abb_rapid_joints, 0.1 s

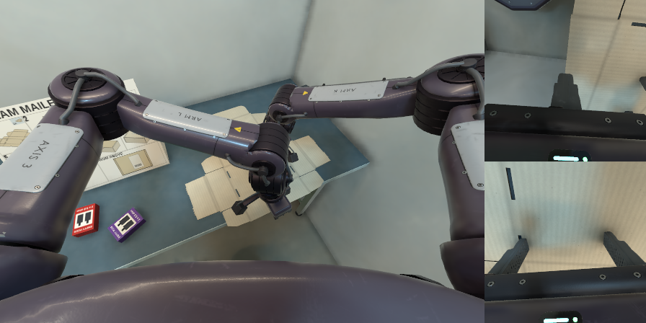R joints 95 21 -122 84 -56 6 119, 532 -99 816, 7 5 -100, -57 82 0, 110. L joints 89 5 -102 108 -69 -12 127, 335 -93 871, 9 -18 -98, 90 43 0, 0. Torso joints 716. Base. Head 0 56. Camera 123 -2 1415, 56 0 -83, 0 -100 0
T_ROB_R: MoveAbsJ [95.4,20.6,-121.6,83.6,-56.4,5.5,119.4], vmax, fine, tool0;
T_ROB_R: g_MoveTo 109.6;
T_ROB_L: MoveAbsJ [89.0,5.2,-102.1,108.4,-69.4,-12.2,126.7], vmax, fine, tool0;
T_ROB_L: g_MoveTo 0.0;
Set_torso [715.6];
Set_base [0.0,0.0,0.0];
Set_head [-0.1,56.1];

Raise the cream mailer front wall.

T_ROB_R: MoveAbsJ [94.5,20.4,-122.0,82.9,-55.7,5.4,119.1], vmax, fine, tool0;
T_ROB_R: g_MoveTo 110.0;
T_ROB_L: MoveAbsJ [86.2,1.2,-104.5,103.8,-66.9,-14.5,125.6], vmax, fine, tool0;
Set_torso [713.1];
Set_base [0.2,0.1,0.0];
